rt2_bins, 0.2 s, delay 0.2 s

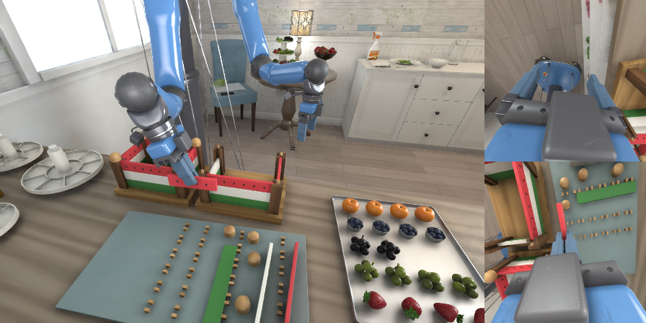R 419 -509 185, 35 14 -92, 39 -92 1, 7. L 532 -14 125, 0 0 -100, 0 -100 0, 94. Base. Camera 768 -806 539, -46 68 -57, 83 55 -1

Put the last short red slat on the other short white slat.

0 123 141 129 128 128 108 255 128 128 128 128 128 128 0 128 128 128
